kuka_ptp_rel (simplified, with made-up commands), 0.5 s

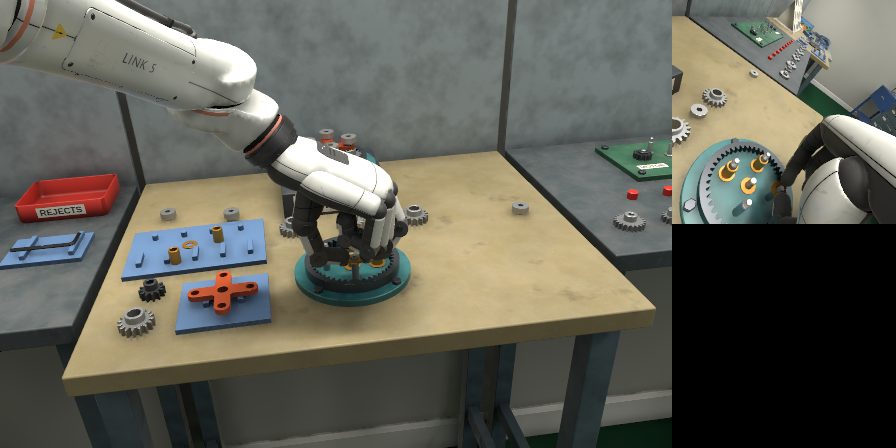R joints 19 13 103 -63 67 74, 566 -307 888, 1 -5 -100, 4 -100 5, 2, tips 24 50 154, 25 83 156, 9 63 92, -14 60 82, -31 58 74. Torso joints 363. Base. Camera -70 -291 1289, 88 1 -47, -2 -100 -6

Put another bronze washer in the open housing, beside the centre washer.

PTP_REL {A1 0.05, A2 0.79, A3 0.73, A4 -0.31, A5 -1.32, A6 1.70}
GRIP(0.0)
SET_index({index_x 1.0, index_y -0.6, index_z 0.4})
